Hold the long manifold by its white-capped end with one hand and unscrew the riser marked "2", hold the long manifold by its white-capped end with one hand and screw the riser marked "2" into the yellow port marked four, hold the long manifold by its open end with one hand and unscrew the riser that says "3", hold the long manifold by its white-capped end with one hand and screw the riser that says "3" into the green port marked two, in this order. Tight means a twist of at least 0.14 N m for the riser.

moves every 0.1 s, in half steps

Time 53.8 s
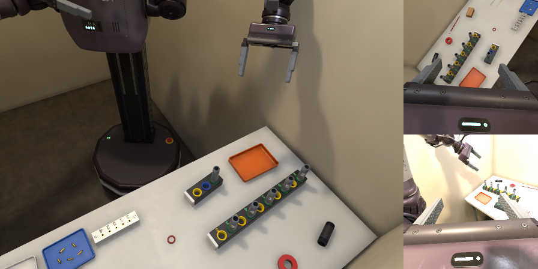C550 R445581423595529486482510402110e325611426 L548610393488573433411522541110e488536457

R499498504 L499498502
R499494504 L499494502
R499484502e500488500 L497482503e499486497
R497470501e499472502 L497468503e499468497
R497456503e499460502 L499454504e501458498
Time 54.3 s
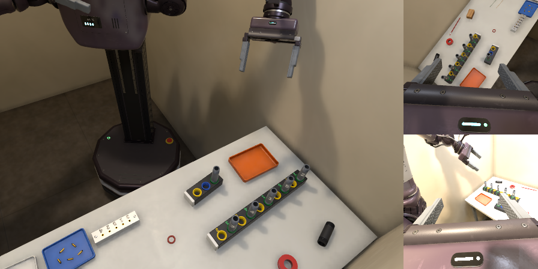C550 R445576423595529486482511402110e325607426 L548605393488573433411522541110e488533457

R497446503e503452499 L499446504e500458500
R499448504e503454497 L499448502e498460499
R499456504e500460500 L499456502e499460497
R499462502e499464502 L497460501e501460496
R497460501e499462502 L497460503e501460496
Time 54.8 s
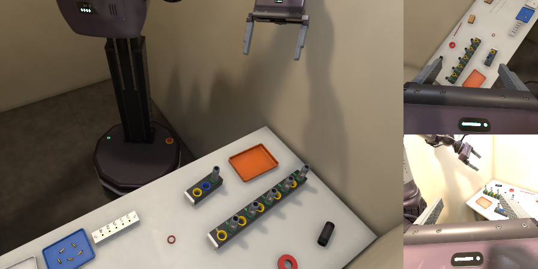C550 R445564423595529486482511402110e325595425 L548592393488573433411522541110e488521457

R497456503e500460500 L499458504e501460498
R499456504e500460500 L499458504e501460498
R499460504e499464502 L499458504e501460496
R499470504e497470503 L497468501e503462492
R497484501e496484505 L497482501e503474492
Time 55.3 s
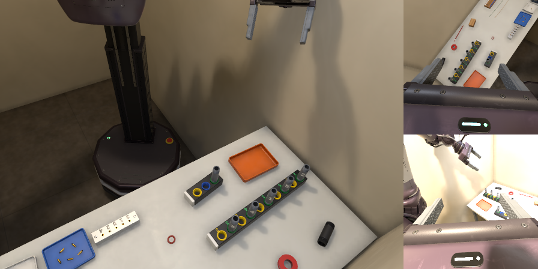C550 R445554423595529486482510402110e325584425 L548582393488573433411522541110e488510457

R497494501
hold
R499498504
hold
R499498504500500500460 L499496504500500500460
R495518496511504504460 L504512493494512481460
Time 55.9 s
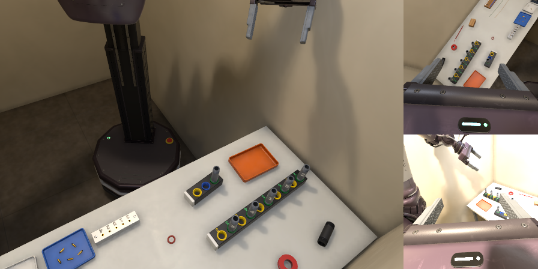C550 R445554423595529486482511402110e325583426 L548582393488573433411522541110e488509457

R491550482533510509460 L515536475487528451460
R489576469551518513500 L522554461486542430500
R488592460560524516469 L524564453491552415500
R486598459562528517500 L526568456499558409460e481546430
R486600461561530519500 L527566458506558409460e483550433
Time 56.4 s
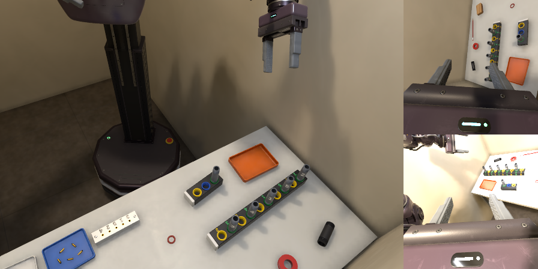C550 R442575414588547488463549421070e325589427 L554597382506570429466569564065e484518441

R486598466559532518500e494500504 L525564462511562411500e483558431
R488598466557536517500e492494506 L523564463519564413500e481566432
R485598463555538519500e495492503 L519566462524566415500e479572436
R484600461553540518500e503496497 L519566462528566419500e480578440
R484600459551544517500e506494494 L519566464529568421500e482582447
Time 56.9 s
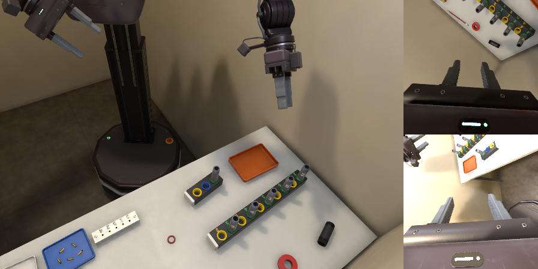C550 R439603403574566491434570474066e324588427 L560616371520572433561544566040e479535423

R486600461549546517500e514502490 L516566465533572422500e480584453
R487596464545546517500e520510486 L515564467536572426500e484584459
R486598466545548517500e522502484 L515562469536572430500e487590464
R486588468539546515500e522502486 L513554475533564439500e478626465
R488570473528538512500 L510542482529552453500e472666471
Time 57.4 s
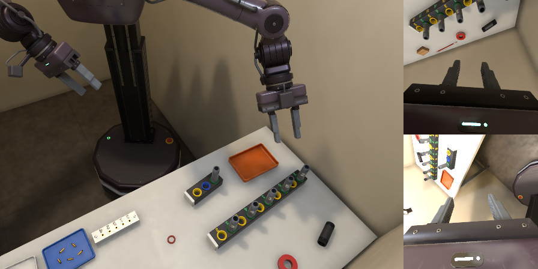C550 R436630392559580494426557536066e328589424 L565633361528576441596473511040e474562412

R489562477524534510500 L503538484524546462500e481676487
R491560478521534511500 L503538484523546463500e501674509
R491564478521536511500 L505540485525548462500e518670527
R489568475523538512500 L505544485529552459500e532652543
R489576471525544513500 L506548483530558455500e543642559
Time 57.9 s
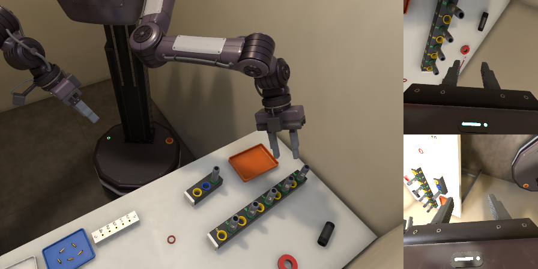C550 R433648385548587495439538570066e334594422 L567645356531579448573445459040e476607416

R488586466525552513500 L507556479536570449500e555632574
R487596464525558513500 L501566479542578445500e562612580
R486598461525562513500 L498566482545582443500e559588581
R486596461523562512500 L494562487544582445500e555570580
R487594464519560513500 L489558496543580449500e552556577
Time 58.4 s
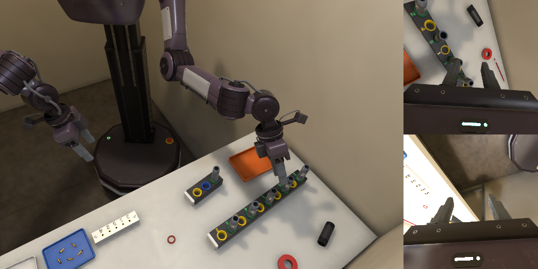C550 R430674374535594495484511598066e345603419 L566663350536582456494455411040e492636438

R488588468513558511500 L481544506539574454500e550544576
R489578471510552508500 L476524519533566458500e547534573
R489564475508544507500 L476506526526554467500e543522565
R490552480507538504500 L480496523521542475500e541512552
R492536485503526503500 L489492515514528484500e530504529
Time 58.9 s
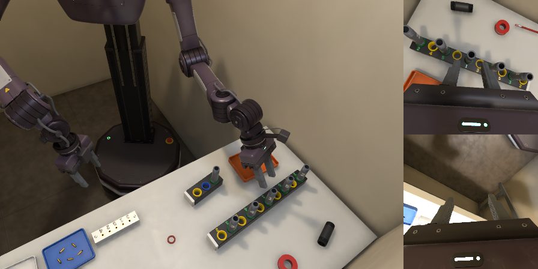C550 R428693367524597493526501596066e356610419 L561671354541582461438494422040e505645458

R496516494 L496492507e512500508
R497502501500502500500
hold
hold
hold
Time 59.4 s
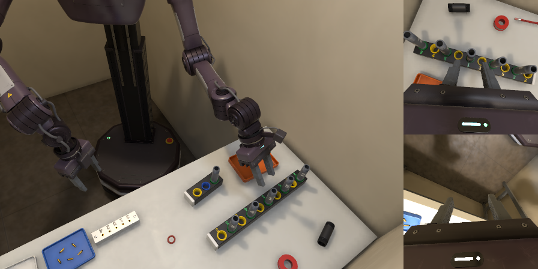C550 R427697365523597492534500594066e357611419 L560671355542582461432500427040e506645460

hold
R499496504 L499492504
R499494504
hold
hold
hold
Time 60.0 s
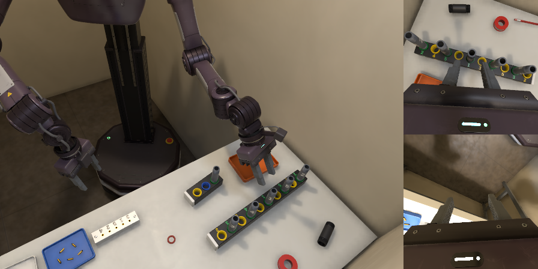C550 R427697365523597492534500594066e357611419 L560670356542582461432500427040e506645460

L504512495
L508528488500502500500e508494490
L511532487e513492492
L512526489e513492492
L511522491e512490489
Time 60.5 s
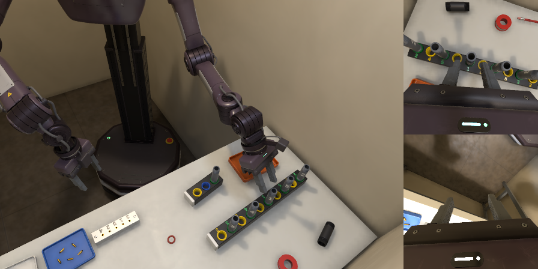C550 R427697365523597492534500594066e357611419 L563677353541582461431500427040e508644459

L510520491e514490490
L510520491e513490487
L509520492500500500491e511490487
L509516492e509490486
L508516494e509490486
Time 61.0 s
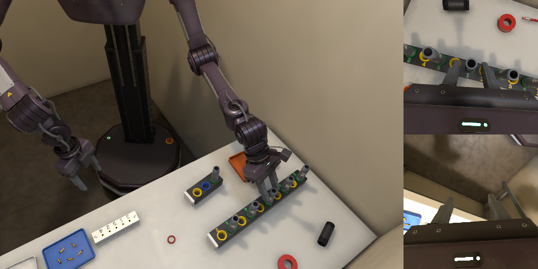C550 R427697365523597492534500594066e357611419 L566683350542582461431500427036e511642457

L506516494e508488488
L506514496e508488488
L503506497
hold
hold
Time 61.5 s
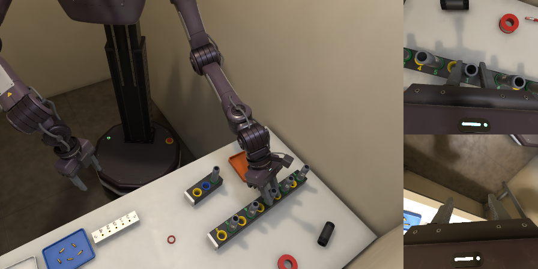C550 R427697365523597492534500594066e357611419 L567686348541582460431500427031e513640455

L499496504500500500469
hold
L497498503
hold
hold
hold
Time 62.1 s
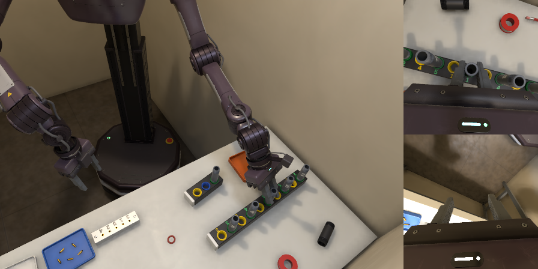C550 R427697365523597492534500594066e357611419 L567686348542582461431500427020e513640455

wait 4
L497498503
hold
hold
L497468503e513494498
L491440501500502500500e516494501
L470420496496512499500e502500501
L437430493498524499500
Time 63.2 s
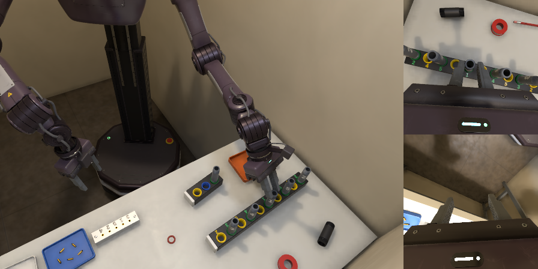C550 R427696365523597492534500594066e357611419 L563675348539582458427500432023e514641457

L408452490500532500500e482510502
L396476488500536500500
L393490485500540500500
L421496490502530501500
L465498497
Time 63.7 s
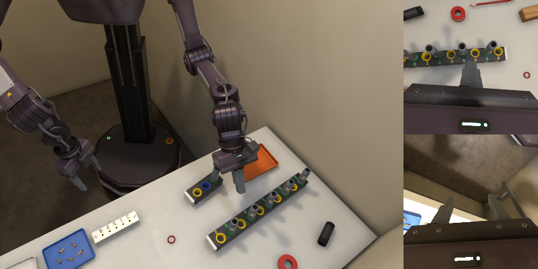C550 R427697365523597492534500594066e357611419 L539670344526582449410500456000e508644459

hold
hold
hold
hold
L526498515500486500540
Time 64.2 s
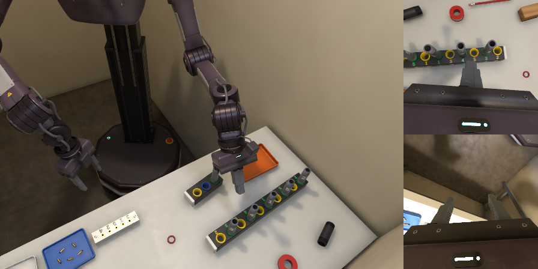C550 R427697365523597492534500594066e357611419 L540670344526582449411500455000e507644459

L557502530500470500500
L571502535500466500500
L567502533500468500500
L556502529500470500500
L543500523499476497500
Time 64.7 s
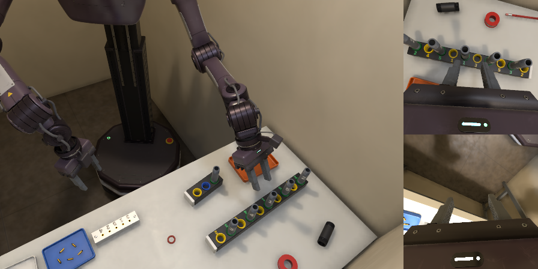C550 R427697365523597492534500594066e357611419 L557671352539582459428500431040e514643462

L523498512499488497500
L506498506500496500500
hold
hold
L502510494
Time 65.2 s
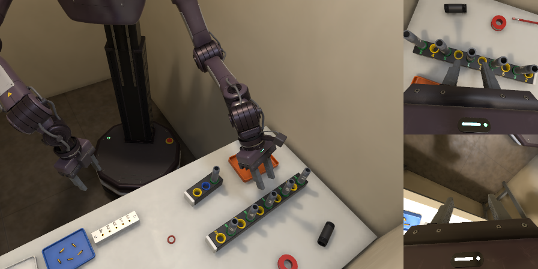C550 R427697365523597492534500594066e357611419 L560672353541582460430500428040e516642462

L511522487
L513528486498500499500
L512526489
L510522491e498494482
L510518491
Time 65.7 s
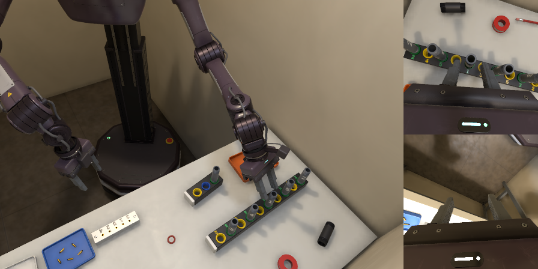C550 R427696365523597492534500594066e357611419 L563679349541582460430499428040e517640459

L509518492
L509516492500500500491
L508516494
L506516494
L506514494
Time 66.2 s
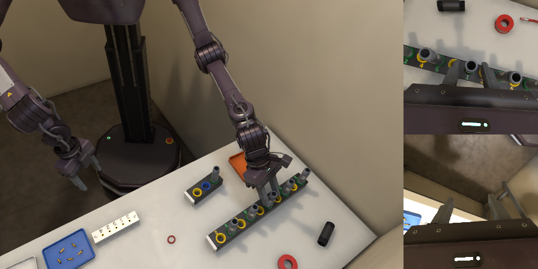C550 R427697365523597492534500594066e357611419 L566685346541582460430500428034e517639456

L506510496
L503506499
hold
hold
L497496503501500498469
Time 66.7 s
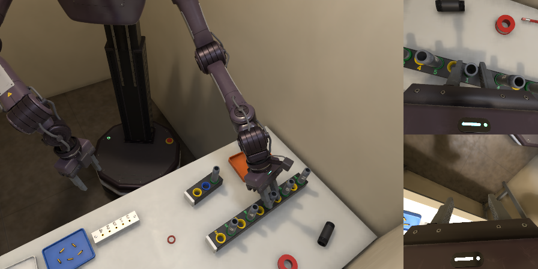C550 R427697365523597492534500594066e357611419 L567686345541582460430500428024e517638455

hold
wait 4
L497492503
L497486503500502500500
L497476501
L499466502498500499500
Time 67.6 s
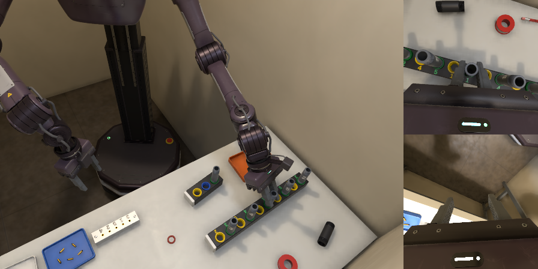C550 R427697365523597492534500594066e357611419 L567685345541582460430501429020e517638455

L499466504
L497470503
L497480503
hold
L497494503
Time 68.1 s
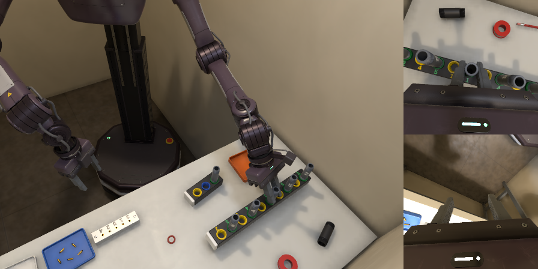C550 R427697365523597492534500594066e357611419 L567680345541582460430500429020e518638455

hold
hold
hold
L493468502499502502500
L483444501499506502500
L450444498498516499500
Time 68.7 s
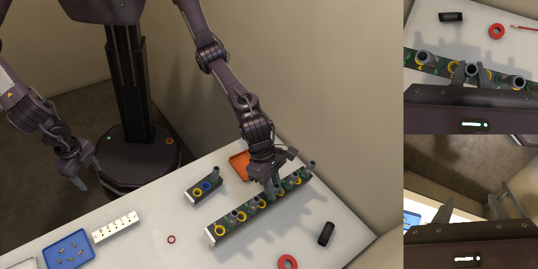C550 R427697365523597492534500594066e357611419 L565673345539582458428500431020e518638455

L417462495498528499500e471518505
L401478492500536500500e463522504
L396488490500538500500e463518502
L395496492500536500500e463516502
L395496492498536499500
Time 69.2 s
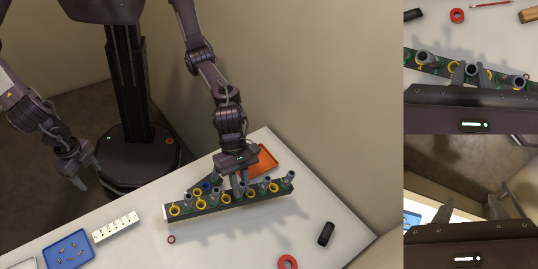C550 R427697365523597492534500594066e357611419 L538670342524582448409500458020e509643458

L395494492497538501500e474508495
L393494493499538502500e476504490
L394494494500536500500e471504486
L393496491500536500500e467502485
L397496493500536500500e479498480
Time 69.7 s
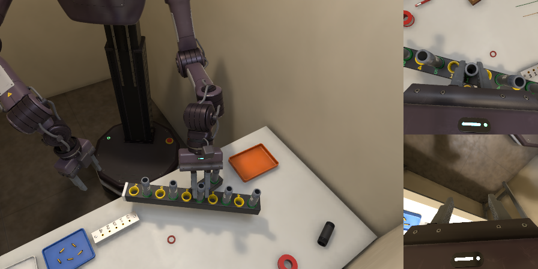C550 R427696365523597492534500594066e357611419 L509670339504582442400500493020e501646457

L403494494500532500500
L415498496499528502500
L427500498499526502500
L447510501500518500500
L468514502500510500500
